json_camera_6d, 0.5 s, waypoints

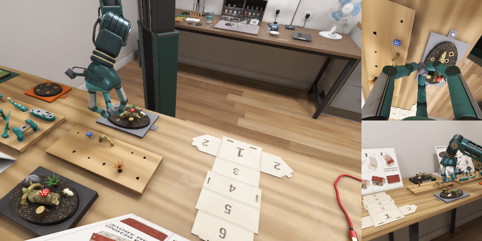R -222 -31 612, -5 76 65, 58 -51 63, 22, tips 0 -19 152, 17 10 152, -17 10 152. Base. Camera 477, 5 -75 -66
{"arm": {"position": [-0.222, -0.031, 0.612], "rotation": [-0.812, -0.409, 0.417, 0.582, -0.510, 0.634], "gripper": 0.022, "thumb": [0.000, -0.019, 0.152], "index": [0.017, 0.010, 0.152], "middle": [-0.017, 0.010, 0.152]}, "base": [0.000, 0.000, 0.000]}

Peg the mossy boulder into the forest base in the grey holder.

{"arm": {"position": [-0.231, -0.072, 0.695], "rotation": [-0.543, -0.579, 0.609, 0.838, -0.326, 0.437], "gripper": 0.007, "thumb": [0.000, -0.015, 0.151], "index": [0.011, 0.007, 0.149], "middle": [-0.012, 0.007, 0.150]}, "base": [0.000, 0.000, 0.000]}
